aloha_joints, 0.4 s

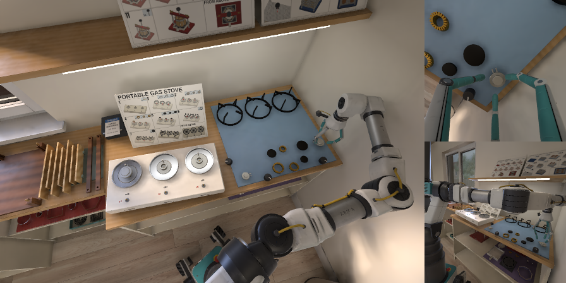R joints 94 117 -85 70 -94 90 -124, 169 -825 868, -4 -8 -100, -23 -97 8, 56, tips 0 -34 200, 30 17 200, -30 17 200. Torso joints 257. Base. Head -39 60. Camera 129 -55 1764, 38 -31 -87, -63 -77 -1
[1.640, 2.038, -1.488, 1.220, -1.645, 1.578, -2.158, 0.32, 0.000, -0.034, 0.200, 0.030, 0.017, 0.200, -0.030, 0.017, 0.200, 0.257, 0.000, 0.000, 0.000, -0.688, 1.050]

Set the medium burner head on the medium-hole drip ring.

[1.639, 2.032, -1.517, 1.204, -1.643, 1.542, -2.165, 0.32, 0.000, -0.035, 0.200, 0.030, 0.017, 0.200, -0.030, 0.017, 0.200, 0.256, 0.000, 0.000, 0.000, -0.687, 1.051]
